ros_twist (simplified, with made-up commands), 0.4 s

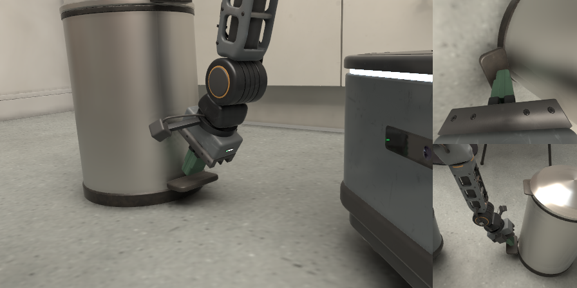R 438 -390 69, 38 -46 -80, 52 -61 59, 0. Camera 442 299 259, -6 -97 -22, -100 8 -5

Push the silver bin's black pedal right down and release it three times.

twist: {linear: {x: -0.001, y: 0.001, z: -0.032}, angular: {x: 0.00, y: 0.00, z: 0.00}}
gripper: {position: 0.001}
